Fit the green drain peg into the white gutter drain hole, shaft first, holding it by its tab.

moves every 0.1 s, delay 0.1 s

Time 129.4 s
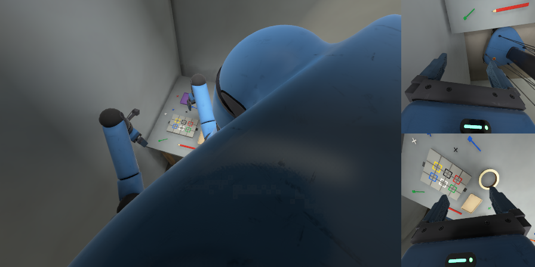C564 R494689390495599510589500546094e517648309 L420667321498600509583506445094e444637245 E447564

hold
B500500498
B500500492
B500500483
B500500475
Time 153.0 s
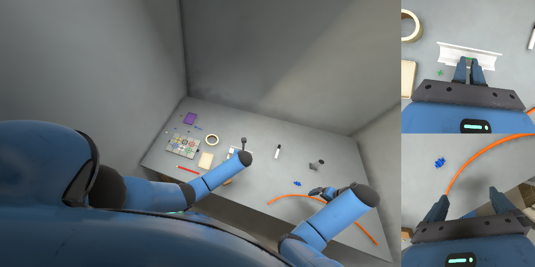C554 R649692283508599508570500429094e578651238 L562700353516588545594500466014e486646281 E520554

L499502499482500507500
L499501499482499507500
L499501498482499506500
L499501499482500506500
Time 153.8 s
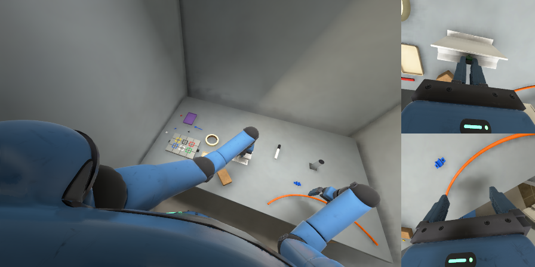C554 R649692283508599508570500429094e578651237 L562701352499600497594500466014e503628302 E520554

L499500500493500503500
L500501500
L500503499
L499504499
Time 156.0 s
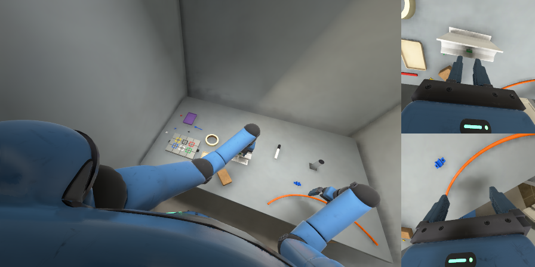C554 R649692283508599508570500429094e578651238 L561693350503600507594500466027e498635296 E520554

L496485489516500494500
L496486488515500494500
L495488487515500495500
L495489487516500495500
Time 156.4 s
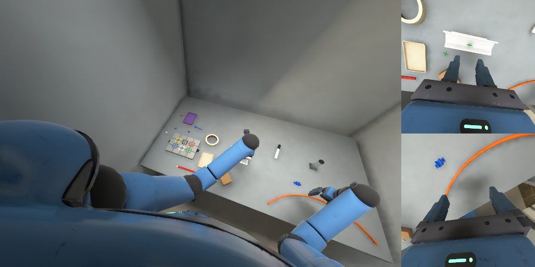C554 R649692283508599508570500429094e578651238 L560687345511595530594500466050e488645283 E520554

L495490486516501494500
L495492486516500494500
L495494487515500495500
L497495490512500496500
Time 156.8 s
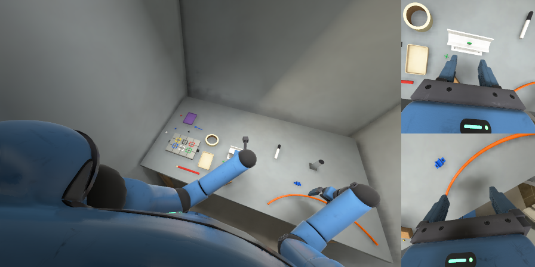C554 R649692283508599508570500429094e578651238 L557683339518584551594500466050e477651273 E520554

L498497494509500496500
L499499497
hold
hold
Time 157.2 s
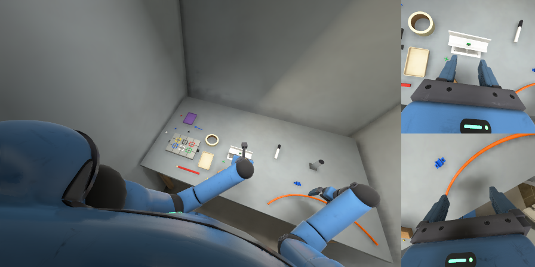C554 R649692283508599508570500429094e578651238 L557682337521579558594499466050e474652270 E520554

hold
hold
hold
hold
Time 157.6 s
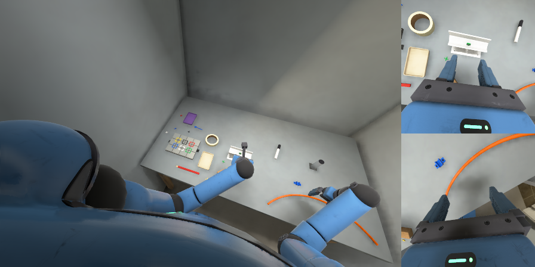C554 R649692283508599508570500429094e578651238 L557683337521579558594500466050e473652270 E520554

hold
hold
hold
hold
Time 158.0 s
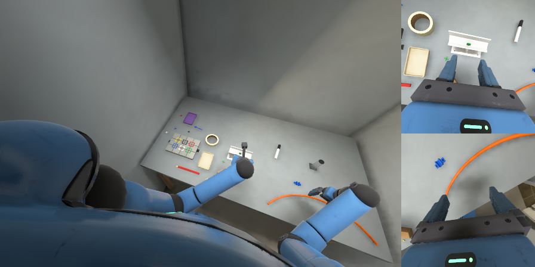C554 R649692283508599508570500429094e578651238 L557683337521579558594500466050e474652270 E520554

done
